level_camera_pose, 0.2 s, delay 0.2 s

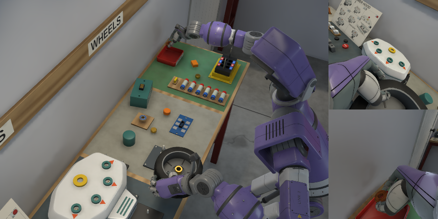R 113 1196 1716, -51 86 1, 2 0 100, 15, tips 15 26 124, 15 68 125, 7 45 63, -10 43 56. L 65 1091 782, -20 61 77, 87 -25 43, 23, tips 15 -29 123, 20 -65 125, 4 -69 125, -14 -69 121. Base. Camera 2149, 5 70 71, 100 -7 0
R528799679449586501502500600015t500500500i500500500m500500500r500500500 L516773446480561577587475543023t500500500i500500500m500500500r500500500 B500500500

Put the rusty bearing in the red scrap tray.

R529801679449586502503500600000t504537484i507462482 L516772446481560577586473542008t513451470i500532484m501519492r501509497
